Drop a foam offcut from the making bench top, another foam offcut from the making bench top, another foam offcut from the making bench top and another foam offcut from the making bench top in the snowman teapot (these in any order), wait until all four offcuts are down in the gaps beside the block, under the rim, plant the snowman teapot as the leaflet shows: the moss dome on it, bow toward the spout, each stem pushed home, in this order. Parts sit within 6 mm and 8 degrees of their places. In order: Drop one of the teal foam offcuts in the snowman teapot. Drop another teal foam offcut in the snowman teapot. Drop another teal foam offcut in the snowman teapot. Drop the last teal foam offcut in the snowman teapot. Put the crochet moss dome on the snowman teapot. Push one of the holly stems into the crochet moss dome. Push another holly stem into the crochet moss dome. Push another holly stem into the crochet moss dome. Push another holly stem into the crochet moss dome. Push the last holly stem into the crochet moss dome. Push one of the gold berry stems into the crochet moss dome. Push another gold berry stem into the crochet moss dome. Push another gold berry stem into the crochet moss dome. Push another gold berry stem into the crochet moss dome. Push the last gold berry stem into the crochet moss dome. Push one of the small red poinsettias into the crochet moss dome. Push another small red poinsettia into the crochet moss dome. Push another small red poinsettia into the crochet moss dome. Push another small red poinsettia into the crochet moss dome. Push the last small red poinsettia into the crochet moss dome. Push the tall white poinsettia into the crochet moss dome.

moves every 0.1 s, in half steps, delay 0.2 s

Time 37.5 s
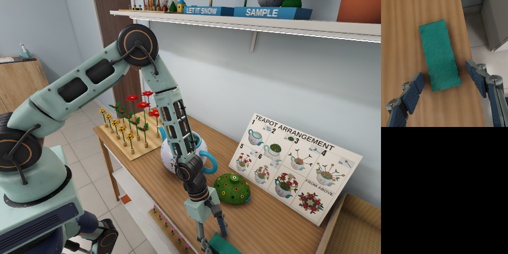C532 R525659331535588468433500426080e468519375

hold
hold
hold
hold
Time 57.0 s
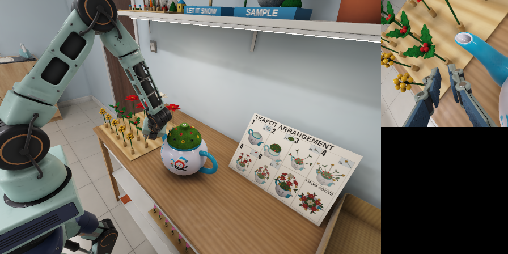C532 R451634443468573561595525520017e440503392

R489514518518482485500
R494506508509492490500
hold
hold
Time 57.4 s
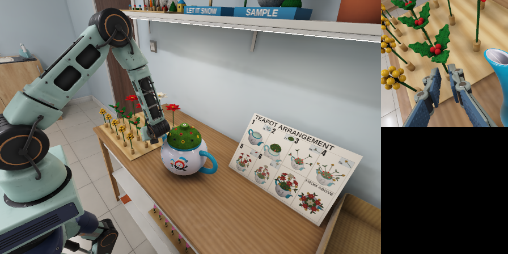C532 R447640450464564568589502545017e445511396

R500500500
hold
R498504505
R495508510
R489516518
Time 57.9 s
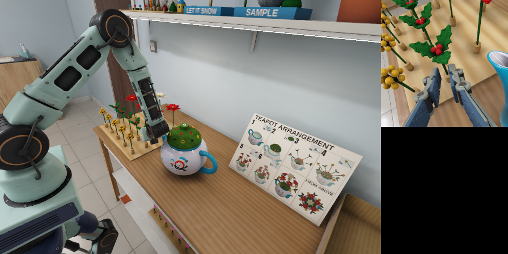C532 R447640450465564568589500546017e445511396

R486520526
R485522531
R486520528
R490516520
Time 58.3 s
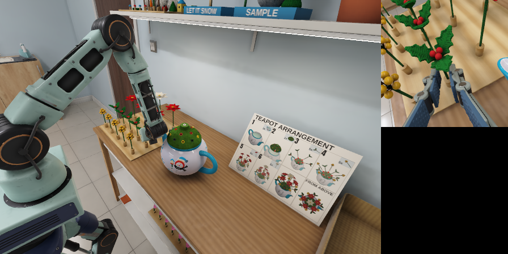C532 R444644454465564568589500546017e445514399

R494510513500500500500
R496504506
hold
hold
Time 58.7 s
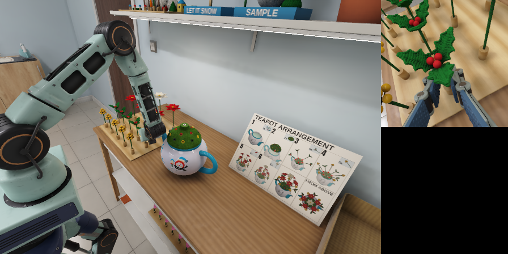C532 R442647459465564568589500546017e445517402

R500500500
R500500500500500500483
hold
hold
hold
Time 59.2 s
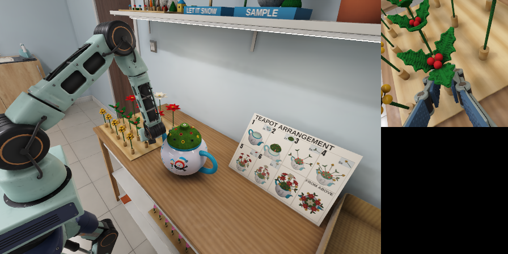C532 R442647459465564568589500546014e445517402

hold
hold
R500498500
R500484500
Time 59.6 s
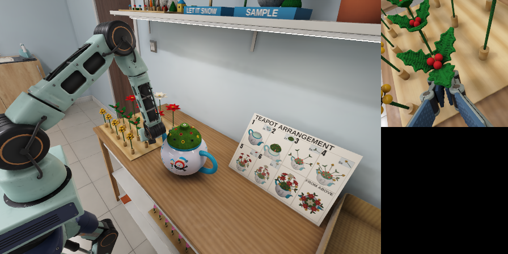C532 R442647459465564568589500546003e445517402

R500464500
R500436500e469448477
R500416500
R500422500
